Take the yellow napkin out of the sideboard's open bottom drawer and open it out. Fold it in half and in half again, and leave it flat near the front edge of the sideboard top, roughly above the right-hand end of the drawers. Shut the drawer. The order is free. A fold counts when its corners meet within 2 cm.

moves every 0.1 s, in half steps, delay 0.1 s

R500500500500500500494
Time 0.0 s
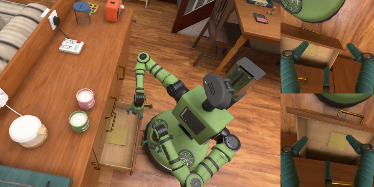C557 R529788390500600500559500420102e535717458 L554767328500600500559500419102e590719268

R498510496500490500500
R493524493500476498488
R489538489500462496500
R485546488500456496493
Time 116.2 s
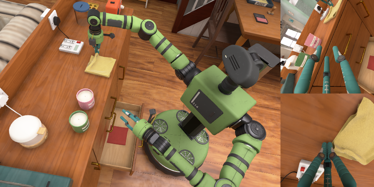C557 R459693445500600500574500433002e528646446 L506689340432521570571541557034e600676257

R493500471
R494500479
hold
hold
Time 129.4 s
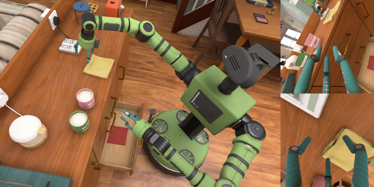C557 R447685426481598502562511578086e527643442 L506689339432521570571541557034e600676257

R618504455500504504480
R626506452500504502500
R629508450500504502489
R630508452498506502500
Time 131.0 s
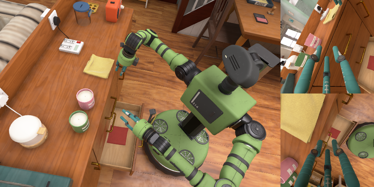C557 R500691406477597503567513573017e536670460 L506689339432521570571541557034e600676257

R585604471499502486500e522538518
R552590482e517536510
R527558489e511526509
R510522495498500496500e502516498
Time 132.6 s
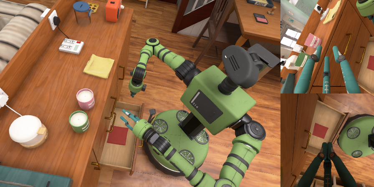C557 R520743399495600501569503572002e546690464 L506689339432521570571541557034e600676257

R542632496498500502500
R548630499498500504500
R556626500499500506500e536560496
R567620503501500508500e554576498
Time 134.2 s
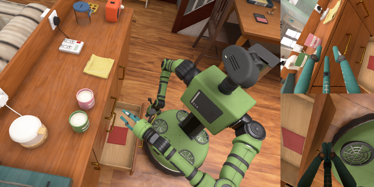C557 R555819401475597503567515573002e581725455 L506689339432521570571541557034e600676257

R496516500
hold
hold
hold
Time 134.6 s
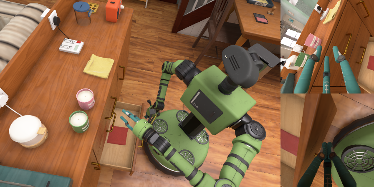C557 R555823401474597504567515573002e581726454 L506689339432521570571541557034e600676257

R470500505501500506500
R443500508501500510500
R415500511502500516500
R409500512502500516500
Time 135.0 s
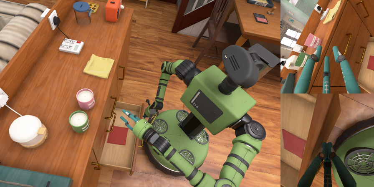C557 R550823402472596504566517573002e580726453 L506689339432521570571541557034e600676257

R389500516504500522500
R387498516504500522500
R391498516504500522500
R391496516502500522500
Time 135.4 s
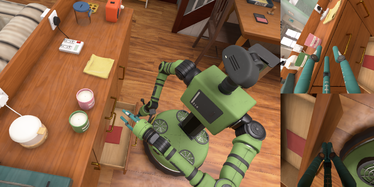C557 R535823404463593505565522573002e575726452 L506689339432521570571541557034e600676257

R389496516503502524500
R389496516503502524500
R389494516505502526500
R389494516505500526500
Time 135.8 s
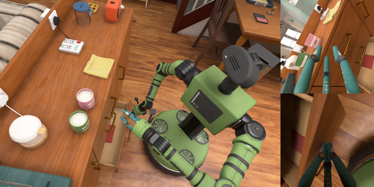C557 R518824406452588507562528573002e571728450 L506689339432521570571541557034e600676257

R389494516505500526500
R389492516503500526500
R397492515503500524500
R405490514502500522500
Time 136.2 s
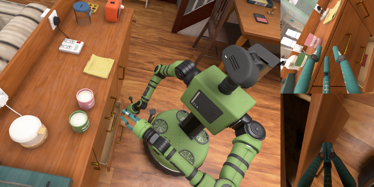C557 R504824409443582508558534574002e567730446 L506689339432521570571541557034e600676257

R421490511504500518500
R433490509503502514500
R445490508
R449490508501502510500
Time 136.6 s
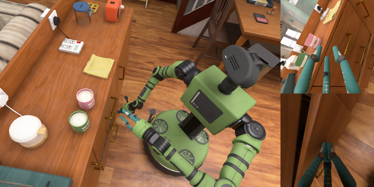C557 R496824410439579509557536574002e565731443 L506689339432521570571541557034e600676257

R454490507501500508500
R458490506
hold
hold
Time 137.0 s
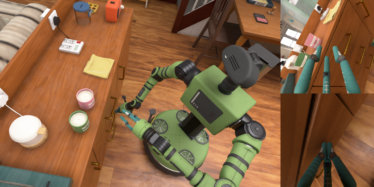C557 R492824411438578509556536574002e563731442 L506689339432521570571541557034e600676257

R480490502
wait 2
R516472498501500506522
R551452492501500506540e538486540
R587438489500500504540
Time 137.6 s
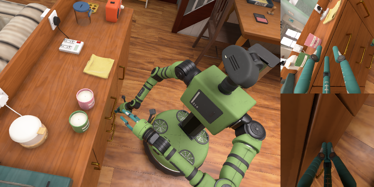C557 R493821410437577509556537575012e564730444 L506689339432521570571541557034e600676257

R607442487500500502540
R591448488500500502526
R571460490
R544476493
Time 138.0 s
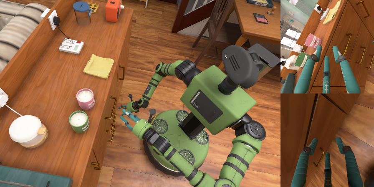C557 R509812408436576509555537575061e573726452 L506689339432521570571541557034e600676257

R522488498
hold
hold
hold
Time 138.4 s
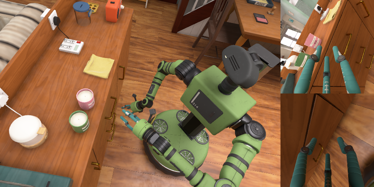C557 R512810407436576509555537575061e574726453 L506689340432521570571541557034e600676257

hold
hold
hold
hold
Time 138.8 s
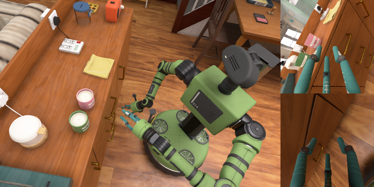C557 R512810407436576509555537575061e574726453 L506689339432521570571541557034e600676257

hold
hold
hold
hold
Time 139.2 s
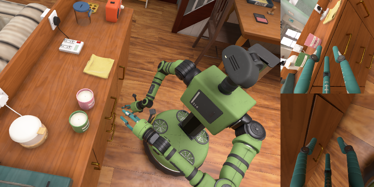C557 R512810407436576509555537575061e574726453 L506689339432521570571541557034e600676257

done
